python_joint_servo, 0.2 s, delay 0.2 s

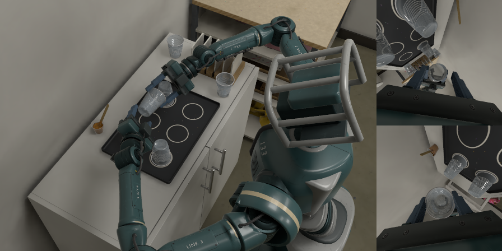R joints 91 51 -91 108 -67 21 101, 518 -34 972, 38 86 -33, -64 -1 -77, 60. L joints 95 56 -96 111 -53 20 89, 510 65 977, 39 -87 -31, 64 1 77, 61. Torso joints 264. Base. Camera 26 707 2002, 27 -54 -80, -88 -48 3
right.servo_j([1.586, 0.886, -1.583, 1.893, -1.162, 0.366, 1.766])
right.gripper.move(0.060)
left.servo_j([1.658, 0.983, -1.668, 1.932, -0.927, 0.345, 1.556])
left.gripper.move(0.061)
torso.move(0.264)
base.move(0.000, 0.000, 0.000)

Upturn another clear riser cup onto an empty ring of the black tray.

right.servo_j([1.588, 0.885, -1.585, 1.894, -1.163, 0.366, 1.769])
right.gripper.move(0.059)
left.servo_j([1.759, 0.876, -1.793, 1.937, -1.017, 0.231, 1.709])
left.gripper.move(0.055)
